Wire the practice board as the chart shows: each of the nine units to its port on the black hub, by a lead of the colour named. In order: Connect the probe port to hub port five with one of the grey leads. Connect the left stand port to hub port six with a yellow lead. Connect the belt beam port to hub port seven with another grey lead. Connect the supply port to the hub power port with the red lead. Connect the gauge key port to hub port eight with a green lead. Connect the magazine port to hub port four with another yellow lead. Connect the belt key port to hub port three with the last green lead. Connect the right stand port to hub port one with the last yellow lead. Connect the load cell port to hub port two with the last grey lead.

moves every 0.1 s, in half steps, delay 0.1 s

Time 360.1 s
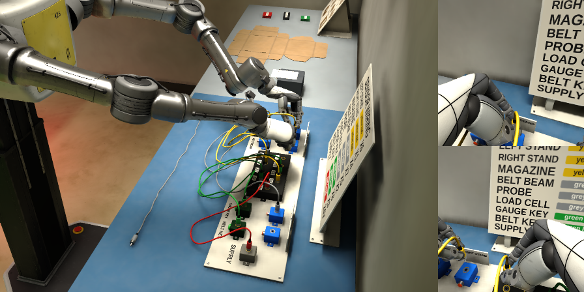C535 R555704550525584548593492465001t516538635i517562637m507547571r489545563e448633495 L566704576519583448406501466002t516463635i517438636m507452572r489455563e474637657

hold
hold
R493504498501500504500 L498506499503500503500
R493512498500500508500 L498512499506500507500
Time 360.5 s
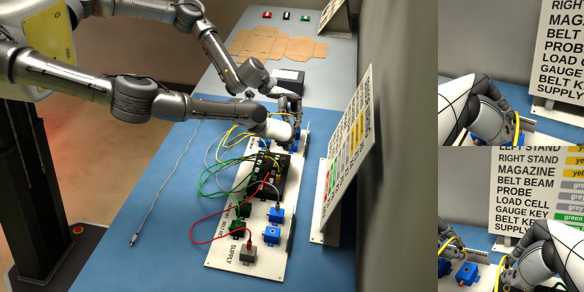C535 R555704551525584548593492465001t516538635i517562637m507547571r489545563e448632495 L566704576519583448406501466001t516463635i517438636m507453572r489455563e474637657

R495516497500500508500 L497516497506500507500
R494518500500500506500 L497518497506500507500
R494516500 L498516499
R494512500 L496512499
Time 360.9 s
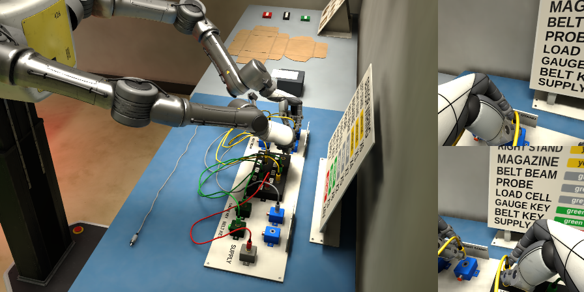C535 R555708550519586548594498465001t516538635i517562637m507547571r489545563e447637497 L566708576515586451406497466001t516463635i517438636m507453572r489455563e476636654

R494510500 L496512499
R494508500 L498510499
R493506498 L498508499
R493504498 L496508499
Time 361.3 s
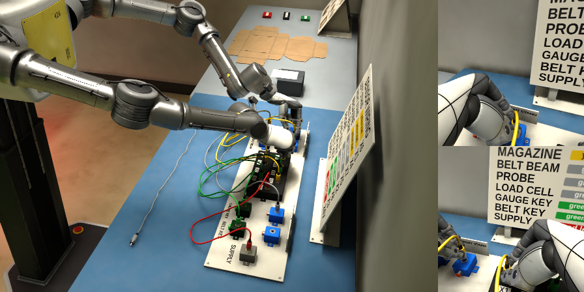C535 R555711550519586548594498465001t516538635i517562637m507547571r489545563e447639499 L566711576514587452406497466001t516463635i517438636m507453572r489455563e475638653

R494502500 Lt501492498i501508498r500500501
Rm500500501 Lt501491497i501509497m500500499r501500500
Rt502510497i502490497m500501500 Lt501492498i501508498
Rt502511497i502489496m500501499r500501499 Lt501491497i501509497r500500499
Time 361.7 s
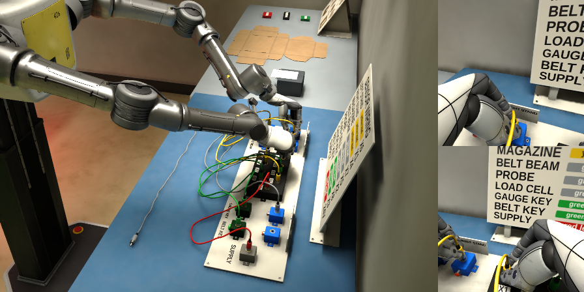C535 R555712550520586548594498465001t516538635i517562636m507547572r489545563e447640500 L566712577515587452406497466001t516463635i517438636m507453572r489455563e475639653

Rt502512497i502488496m500501497r500501498 Lt501490497i502510497m500499498r499499498
Rt502513496i502487495 Lt501489497i502511496
Rt502515495i502486495m500500498r500501498 Lt501488497i502512496m500499497r500499498
Rt502515495m500500498 Lt501487496i502513495
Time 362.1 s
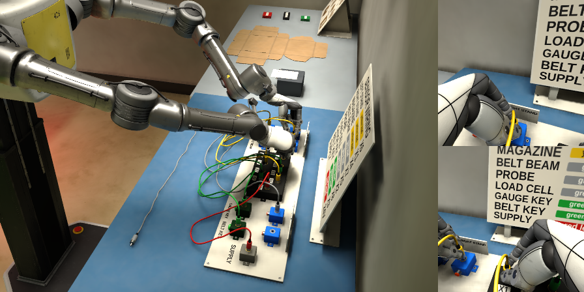C535 R555712550519586548594498465001t516538635i517561636m507549570r489546562e447640500 L566712577515587452406497466001t516463634i518438636m507452570r489454562e475639653

Lt502487496
Rt502514496 Lt501487496
hold
hold
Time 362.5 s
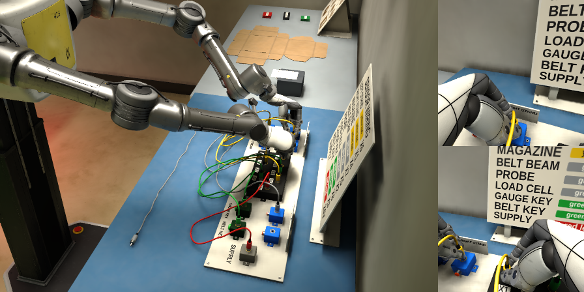C535 R555712550519586548594498465000t516538635i517561636m507549568r489547561e447640500 L566712577515587452406497466001t516463634i518439636m507451568r489453560e475639653

hold
hold
hold
hold
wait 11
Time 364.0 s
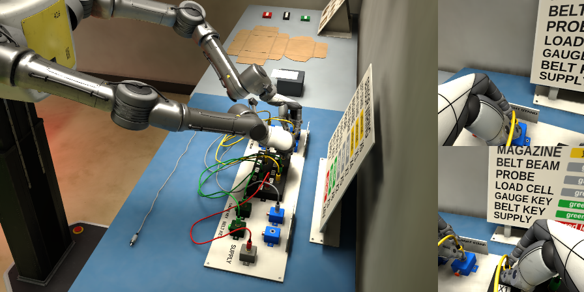C535 R555712550520586548594498465000t516538635i517560636m507549568r489547561e447640500 L566712577515586452406497466001t516463634i518439636m507451568r489453560e475639653

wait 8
Ri502488496
hold
hold
hold
hold
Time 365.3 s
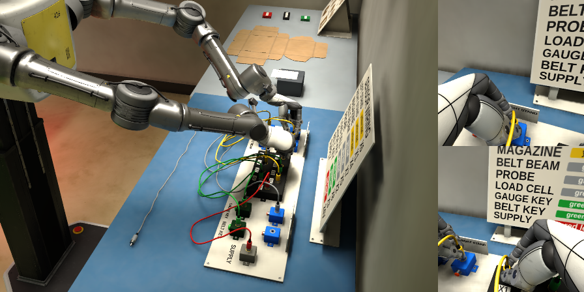C535 R555712550520586548594498465000t516538635i517560636m507549568r489547561e447640500 L566712577515586452406497466001t516463634i518439636m507451568r489453560e475639653

hold
Rt503513496i502490496
Rt503515495i502488496 L497498497
L497490497
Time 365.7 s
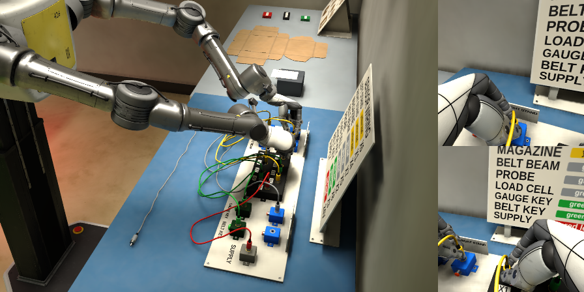C535 R555712550520586548594498465000t516538635i517560636m507549568r489547561e447640500 L566712577515586452406497466001t516463634i518439636m507451568r489453560e475639653

Rt503511497i501491497 L496482499t501489497i501511497
Rt502512496i501489496 L496478499t501492498i501507498
Rt503513496i502487496 L498482499t501494498i501506498m500501501r500501501
Rt503515495i502486495 Lt501493498i501507498m500501503r500501502
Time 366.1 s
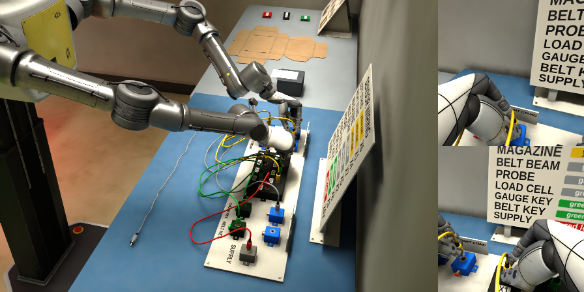C535 R555712550519586548594498465001t516538635i517562636m507549568r489547561e447640500 L566709576515586452406497466002t516463635i517438636m507451568r489453560e475637654

Rt503511497i502490497 L498494499t501493498r500501503
Rt503513496i502489496 Lt501493498m500500503
Rt503514496i502488496
Rt503515495i502486495
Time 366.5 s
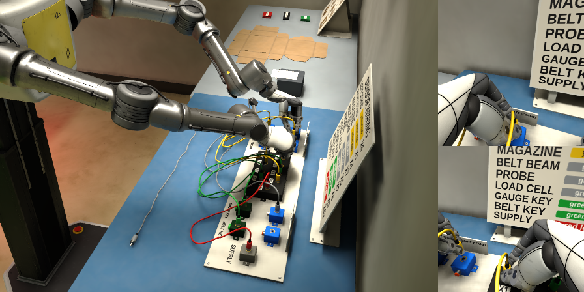C535 R555712550519586548594498465001t516538635i518562636m507549568r489547561e447640500 L566708576514586452406497466002t516463634i517438636m507452571r489455563e475637654

Rt503511497i501490497
Rt503512496i502489496
Rt503511497i502490497 L497496497
Rt503513496i502488496
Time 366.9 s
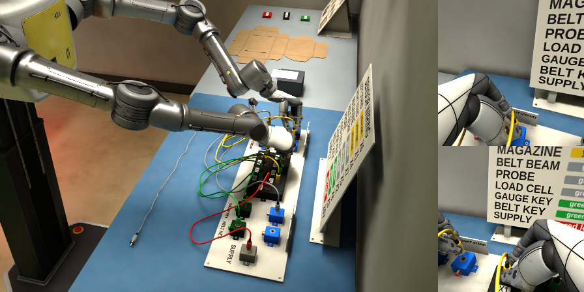C535 R555712550519586548594498465001t516538635i517562636m507549568r489547561e447640500 L566708576514586452406497466002t516463634i517438636m507452572r489455563e475637654

Rt503509498i501492498m500500501
Rt503508498m500500502r500499501
Rt503508498m500499503r500499502
Rt503510497i501491497 L499500498504500501500
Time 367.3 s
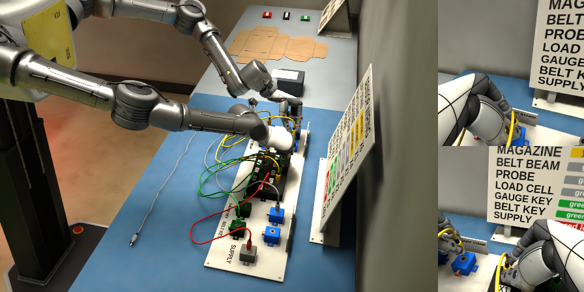C535 R555712550519586548594498465001t516538635i518562636m507548569r489546561e447640500 L566708576514586452406497466002t516463634i517438636m507452572r489455563e476637654

Rt503511497i501490497 L499504498510500499500e510494475
Rt503509498i500492498 L499506496510500499500
Rt503509498 L497508497508500500500
Rt503510497i501490497 L498508499
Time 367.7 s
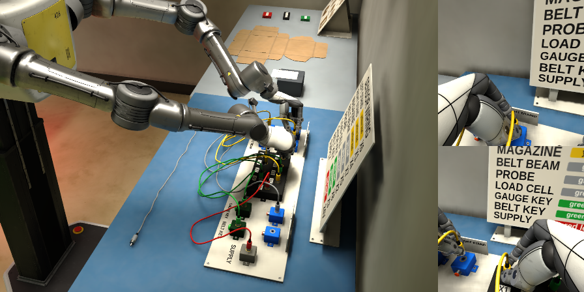C535 R555712550519586548594498465001t516538635i517562637m507548571r489546563e447640500 L567710576514589457406499466002t516463634i517438636m507452572r489455563e477635651

Rt503511497i502489496 L498508499502500499500
Rt503512496i502487495m500501499r500500499 L498508499
Rt503511497i502489497m500501498 L496506499
Rt503508498i501492498m500500499 L496504501t501492498
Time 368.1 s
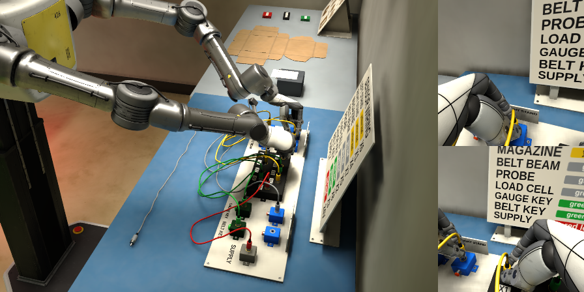C535 R555712550519586548594498465001t516538635i517562636m507548570r489546562e447640500 L567712576514590458406500466002t516463634i517438636m507452572r489455563e477637650

Rt503508498m500499501r500500501 Lt501491498i502509497
Rt503508498 Lt501490498i502510497m500500499r500500499
Rt503509498m500500502r500499502 Lt501489497i502511496m500500497r500499498
Rt503509498 Lt501488497i501512496
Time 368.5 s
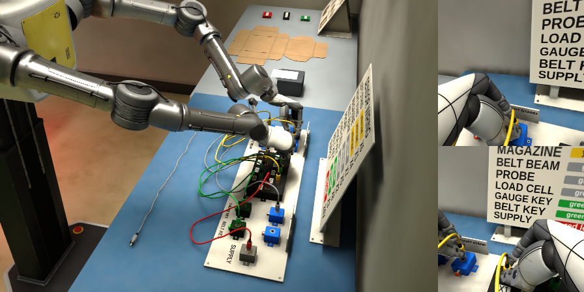C535 R555712550519586548594498465001t516538635i517562637m507547571r489546563e447640500 L567712576515590458406500466001t516463635i518438636m507452572r489455563e477637650

Rt503510497i501491497 Lt502484495i502515494
R494498502499500502500t503514495i502487495 L494504500502500493500t503476491i504523490
R494500502495500504500t504516494i503484494m500500498r500501498 L489504499503500487500t504470487i506529486
R494504502497500503500t504518494i503483493m500500497 L489508499501500489500t504470487m500499499r500500499
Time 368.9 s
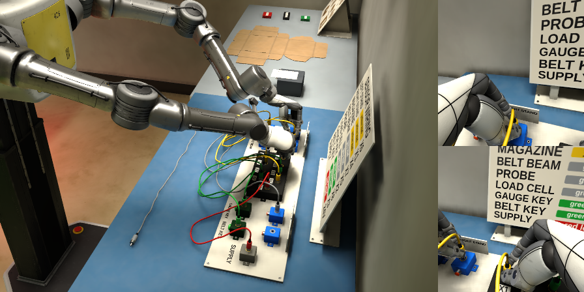C535 R555712550518586547594499465000t516538635i517562636m507548572r489545564e447640501 L566712576518589459406503466000t516462635i517439636m507452569r489454562e476638650

R494508502t504520493i503480492r500501498 L494512500t504471487
R495512497t504523492i504478491r500501498 L498516499t503471488
R495516497t505526491i505475490m500501499 L497520497t503471488
R494516500t505528489i505473488 L498520499t503471488
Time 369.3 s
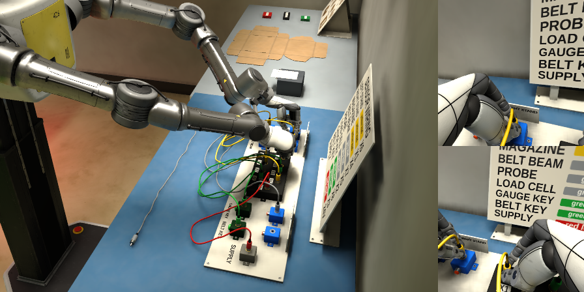C535 R555713550518587546594499465000t517539635i521562636m507548569r489546561e447641503 L566713576521589459406507466000t517461634i517439636m507451568r489454561e475641651

R496514499t505530488i501469485 L498522499t503471488
R496516499t505529487i505469485 L498522499t503471488
Ri506470486 Lt503471488
R493510498 L498512499t503471488
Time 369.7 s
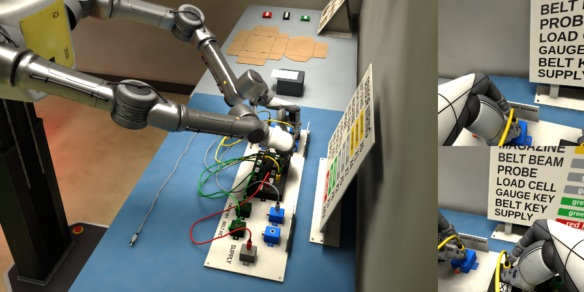C535 R555714551518587546594499465000t517540635i518562636m507549568r489547560e447643505 L566714576521589459406507466000t517461634i517439636m507451568r489454561e475642650

R495506497 L498508499t503471488
R496502499 L496506499t503471488
L496506499t503471488
Lt503471488
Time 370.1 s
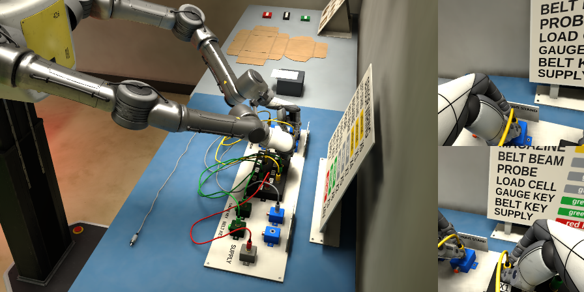C535 R555714550518587546594499465000t517540634i517562636m507549568r489547560e447642504 L566714576521589459406506466000t517461634i517439636m507451568r489454561e475642651

Lt503471488
Rt504524491i505475490 Lt503471488
R494498500t502509497i502490497 L498502499t502478491i504522490m500501501r500501502
R494494500t500499500i500501500 L498498499t500493497i501506497m500503505r500501506
L497496497t499505500i499494500m499502510r500504508
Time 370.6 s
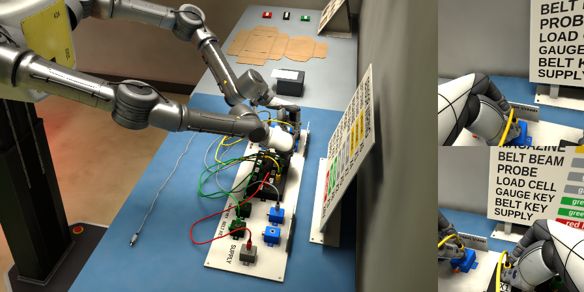C535 R555714551518587546594499465001t517539635i517563636m507549568r489547560e447642504 L566714576520589459406506466000t517461634i519439636m507452569r489454562e475642651

R494494500i500501500 Lt499508500i498491499m499500507r500503508
R495486504t500500499 L494488502t499508501i498491500m500500504r500501505e503490497
R496474509t500499499i500502499 L492478508t499505500i498495500m500500502r500499503e504484505
R497456513t499495499i499506499m500500502r500499503 L488464516t500501500i499499500m500500502e501478518
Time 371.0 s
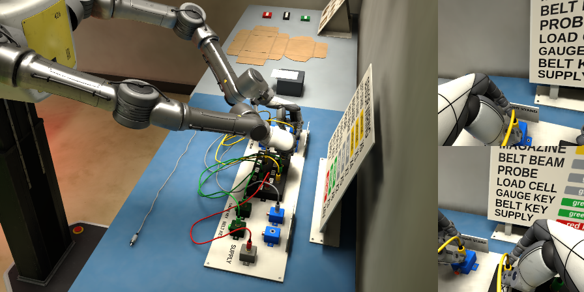C535 R556713551517587546594500465004t516536635i517564636m507549568r489547560e447641503 L566713576520589459406506466011t515469634i517430635m507453577r489457570e475640651

R497440513t499493499i499507499m500497505r500498506 L485452521m500500502e499470527
R492424502t499495500i499505500m500499505r500497507 L485440523m500500502e498460532
R488414485t500498500m499499507r500498507 L485432521e498454532
R480418464m499500505r500499505 L486432516e502456522
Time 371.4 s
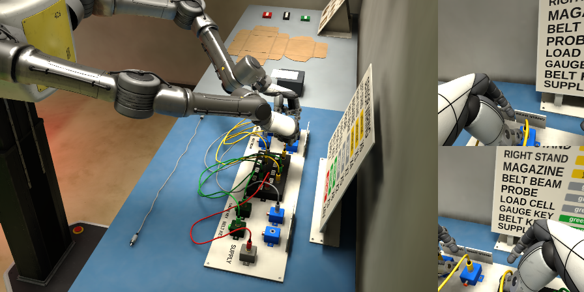C535 R556699553518587546594499465012t515531634i516570635m507547573r489544567e449632500 L563702581521589459406506466011t515469634i517430635m507453580r489456571e475633659

R475428445t500501501i500499500m500500506 L489436513e498460521
R470448436m500500503r500500502 L492448510e499468513
R470468436t500501500m500500502 L493460506e503474503
R475482445m500500501 L495472505
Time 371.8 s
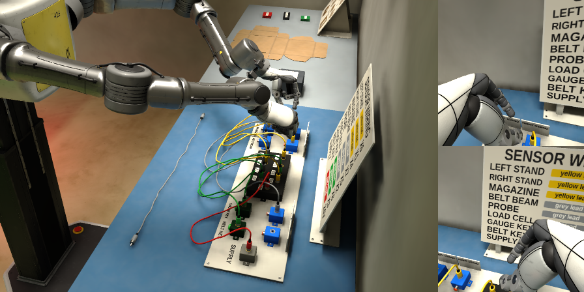C535 R551686541518587546594499465011t515531635i516570636m507547579r489543571e447620484 L562689584521589459406506466011t515469634i517430635m507453580r489456571e474624665

R480490458m500500501 L497480503
R487496476
L496496499
hold
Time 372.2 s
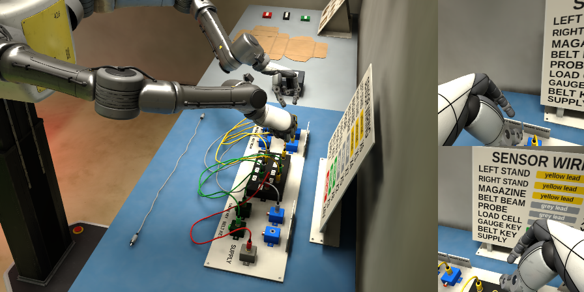C535 R549685534518587546594499465010t515532634i516570636m507547580r489543571e444618475 L562686585520589459406506466011t515469634i517430635m507453580r489456571e474621666

hold
hold
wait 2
R498498499
hold
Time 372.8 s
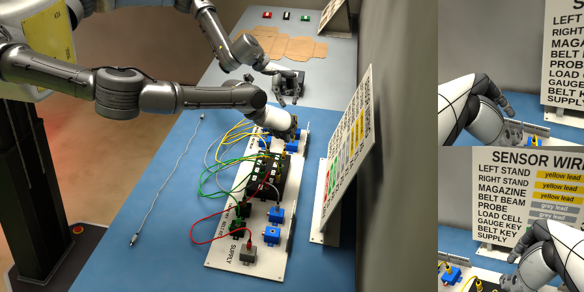C535 R549685534518587546594500465010t515532634i516570636m507547580r489543571e444618475 L561686585520589459406506466011t515469634i517430635m507453580r489456571e474621666

hold
hold
L495484504
L491474506500502500500
L489474497500508500500
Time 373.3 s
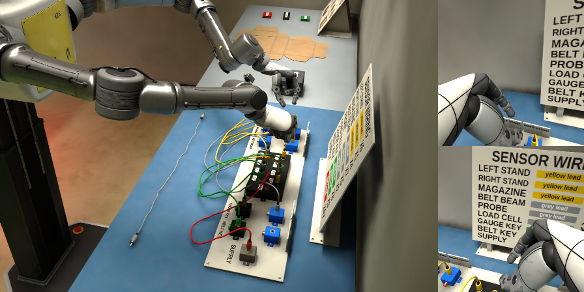C535 R549685534517587546594500465010t515532634i516570636m507547580r489543571e444618475 L561685585520589459406506466011t515469634i517430635m507453580r489456571e474620667

L490484480502516501500
L492500456502526501500
L494516439501534504500
L494524433501536504500e518500454
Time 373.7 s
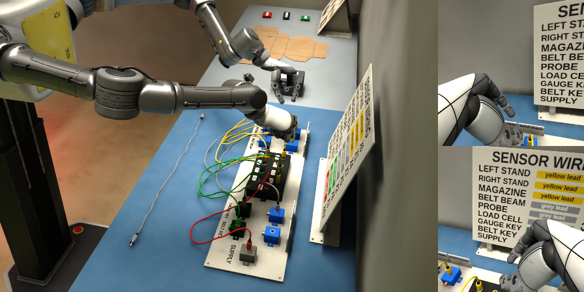C535 R549685534518587546594499465010t515532634i516570636m507547580r489543571e444618475 L559683581515589458403506478011t515469634i517430635m507453580r489456571e474618666

L495524437503536503500
L494526439503538503500
L493530444501538504500
L492540448501534504500
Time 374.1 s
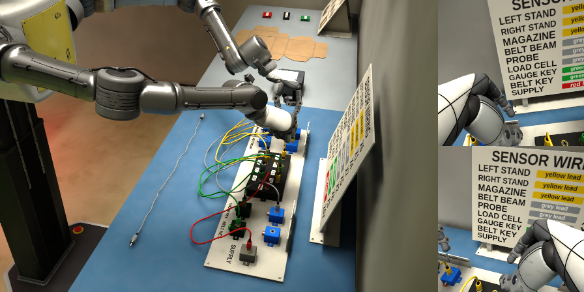C535 R549685534518587546594500465010t515532634i516570636m507547580r489543571e444618475 L558689567499591457400502506011t515469634i517430635m507453580r489456571e478617657

L493552452501528502500
L494562462500516500500
L493564475e504546453
L491556482
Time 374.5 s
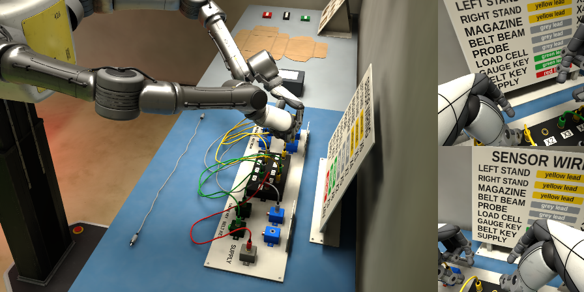C535 R549685534518587546594500465010t515532634i516570636m507547580r489543571e444618475 L557700557489590459404500527011t515469634i517430635m507453580r489456571e481620645

L489540484
L491530488
R496498499 L494520491
L494514493
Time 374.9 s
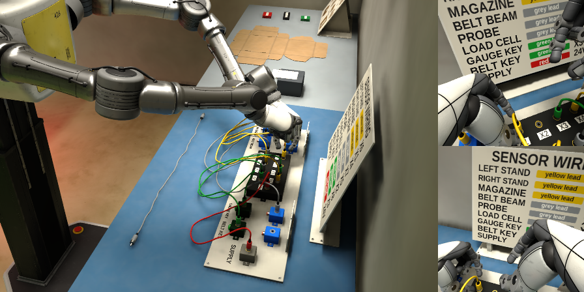C535 R549685534518587546594500465010t515532634i516570636m507547580r489543571e444618475 L556711554489590459404500527011t515469634i517430635m507453580r489456571e480628640

L494508493
L495504497
hold
hold
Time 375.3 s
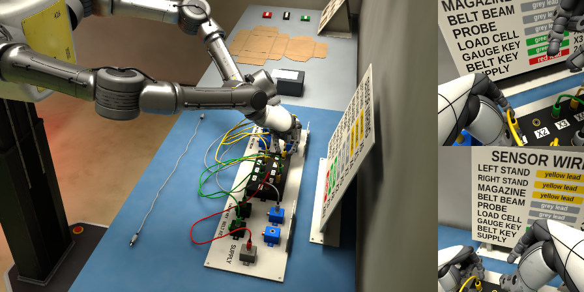C535 R549685534518587546594500465010t515532634i516570636m507547580r489543571e444618475 L556713552489591459404500526011t515469634i517430635m507453580r489456571e480631639

hold
hold
L494498502
hold
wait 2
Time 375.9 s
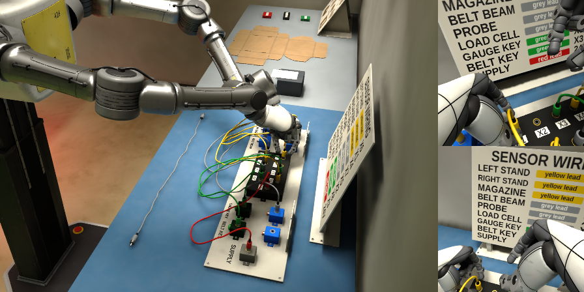C535 R549685534518587546594500465010t515532634i516570636m507547580r489543571e444618475 L556713553489591459404500526011t515469634i517430635m507453580r489456571e480631639

L494500502
L496502501
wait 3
Lt501497500i500502500
Lt501496500i500504500
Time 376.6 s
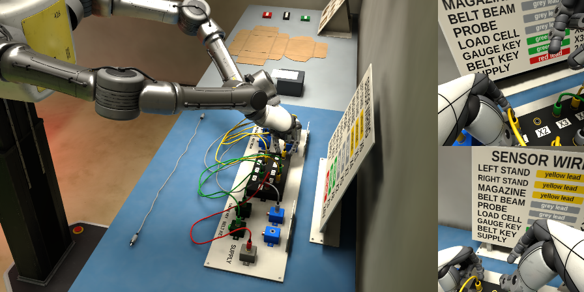C535 R549685534518587546594500465010t515532634i516570636m507547580r489543571e444618475 L556714553489591459404500526011t515469634i517430635m507453580r489456571e480631639

L494498500t501496500
Lt500496500i500504500
Lt500496500i500504500
Li500504500
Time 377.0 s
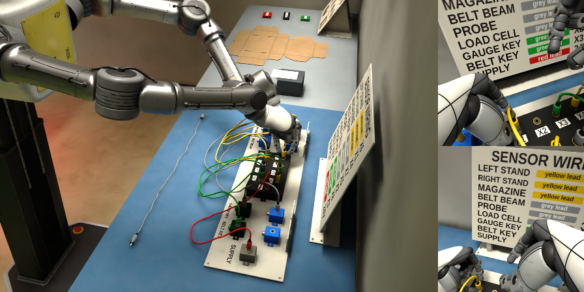C535 R549685534518587546594500465010t515532634i516570636m507547580r489543571e444618475 L556714553489591459404500526004t516464634i517434635m507453580r489456571e480631639

Lt501496500i501504500
Lt500499500i500501500
Lt501489496i502511496m500500498r500500498
Lt502479492i503520491m500500496r500500497
Lt503473488i505527487r500500497
Lt503474488i505525488m500500496r500500497
Lt503473489m500500497r500500497
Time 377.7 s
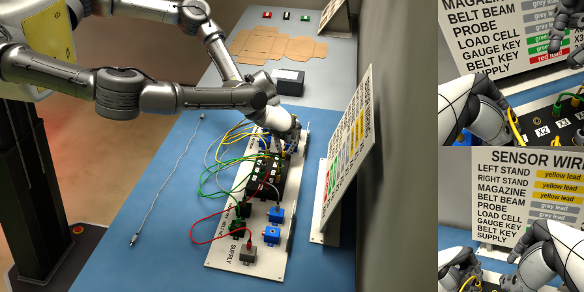C535 R549685534518587546594500465010t515532634i516570636m507547580r489543571e444618475 L556714553489591459404500526000t517461634i517438635m507453577r489456569e480631639

L494498500t503474489m500500497r500500497
L494502500t503474489m500500497r500500497
L494506500t503474489m500500497r500499497
L494510500t503474489m500500497r500499497
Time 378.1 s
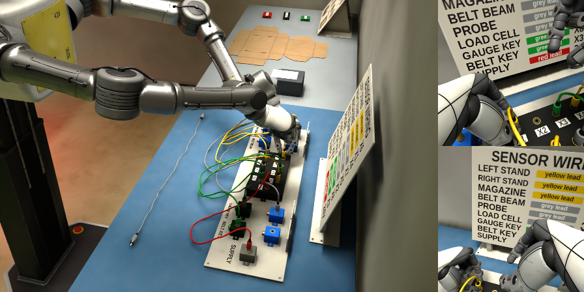C535 R549685534518587546594499465010t515532634i516570636m507547580r489543571e444618475 L556714553489590459403500526000t517461634i517438635m507453573r489456565e480632639

L494514500t503474489m500500497r500499497
L494518500t503474489m500500497
Lt503474489m500499497r500499498
L494516500t503474489
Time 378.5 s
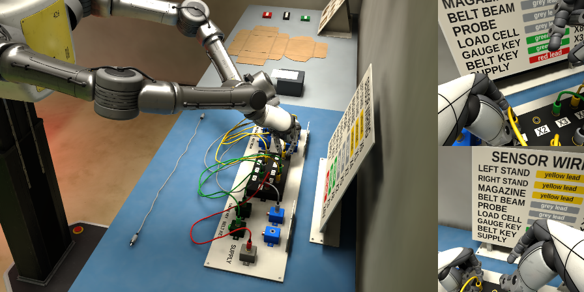C535 R549685534518587546594499465010t515532634i516570636m507547580r489543571e444618475 L556715553489590458403501526000t517461634i517438635m507453569r489455561e480633639

L496518499t503474489m500499499r500498499
L496514499t503474489
L494508500t503474489i505524489
L494506500t503474489
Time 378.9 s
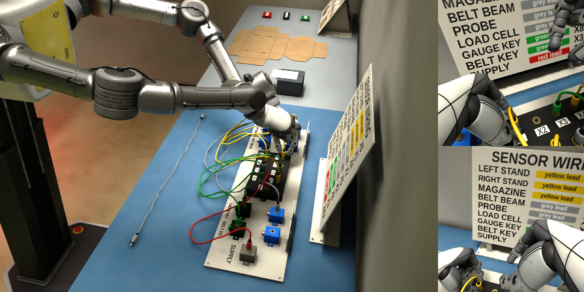C535 R549685534518587546594499465010t515532634i516570636m507547580r489543571e444619476 L556715553489590459403501526000t517461634i517438634m507452568r489453560e480633638

Lt503474489
Lt503473489
Lt503473489
Lt503474489
L496504501t501486495i502513495
